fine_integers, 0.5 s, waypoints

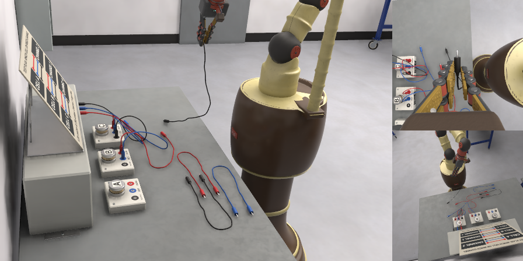R 376 -2 1251, 2 -42 -91, -100 -1 -2, 11. Base. Camera 927 1517 1736, -30 -83 -48, -95 30 8
37576,-224,125140,19932,-19870,4591,1138,0,0,0

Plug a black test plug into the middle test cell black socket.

37481,10640,125548,25364,-6535,6232,49,-3,-20,-1
